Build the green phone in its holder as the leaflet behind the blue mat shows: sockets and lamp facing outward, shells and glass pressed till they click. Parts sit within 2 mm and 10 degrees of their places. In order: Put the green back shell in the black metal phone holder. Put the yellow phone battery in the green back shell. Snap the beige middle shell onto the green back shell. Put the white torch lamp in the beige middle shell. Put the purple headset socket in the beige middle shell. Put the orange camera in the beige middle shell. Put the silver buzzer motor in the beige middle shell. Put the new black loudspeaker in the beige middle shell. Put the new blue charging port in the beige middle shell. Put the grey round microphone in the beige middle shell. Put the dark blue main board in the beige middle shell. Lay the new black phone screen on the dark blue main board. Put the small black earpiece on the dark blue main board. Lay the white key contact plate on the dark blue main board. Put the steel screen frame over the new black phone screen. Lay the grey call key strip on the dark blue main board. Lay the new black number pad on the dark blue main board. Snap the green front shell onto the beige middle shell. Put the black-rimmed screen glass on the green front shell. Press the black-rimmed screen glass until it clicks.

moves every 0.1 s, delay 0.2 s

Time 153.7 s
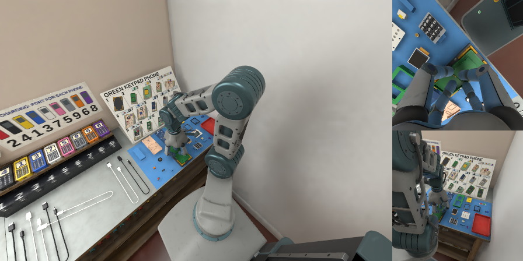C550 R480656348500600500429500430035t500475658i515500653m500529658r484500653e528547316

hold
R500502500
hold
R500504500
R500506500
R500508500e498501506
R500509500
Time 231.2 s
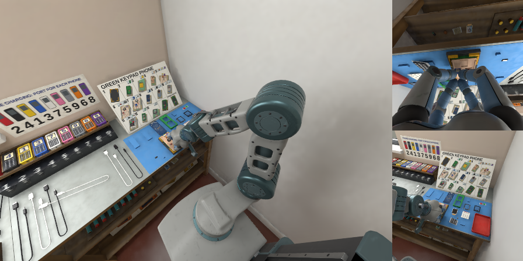C550 R478652360461581544410457500009t500485657i515500657m500513656r488500656e546548303

hold
hold
R500501500
R500503500
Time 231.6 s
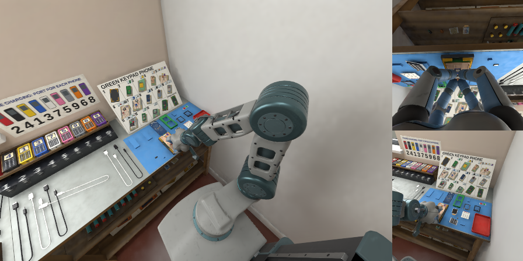C550 R477652357458580543410456494009t500485657i515500657m500513656r488500656e546548302

R500505499
R499505499
R499504500
R500502500
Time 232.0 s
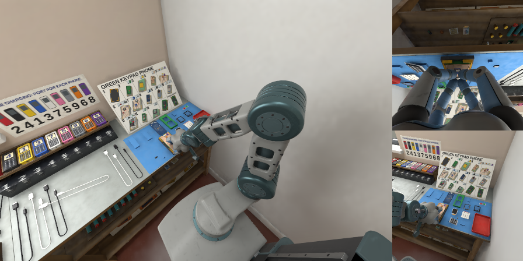C550 R477653357458580543410456494009t500485657i515500657m500513656r488500656e546548302

hold
R500500500
hold
hold
R500500500500499500500
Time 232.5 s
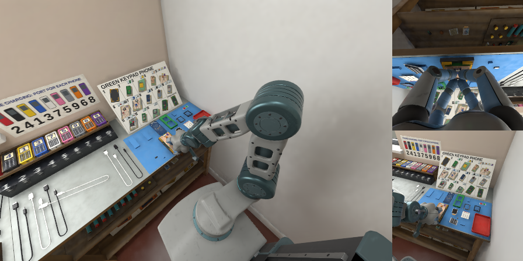C550 R477654357458580543410456494009t500485657i515500657m500513656r488500656e545549303

hold
R500500500500499500500t500501499i498500499m500501500r499500500
Rt500499500i500500499m500503501r497500501
R500499501t500498500i502500500m500504501r495500501
